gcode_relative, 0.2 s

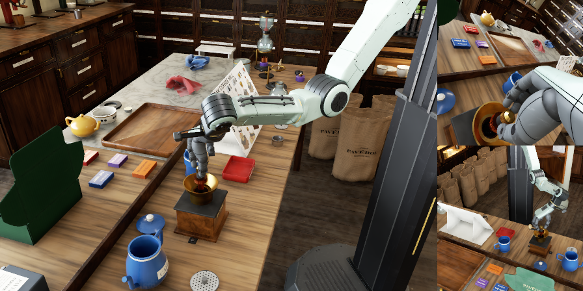R 679 57 219, 1 0 -100, 6 -100 0, 31, tips 20 31 148, 31 81 150, 8 81 150, -13 48 80. Base. Camera 821 919 817, -19 -83 -52, -97 22 0

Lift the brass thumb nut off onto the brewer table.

G91 G1 X0.0 Y0.0 Z0.0 A0.0 B-0.2 C-0.5 S31.4
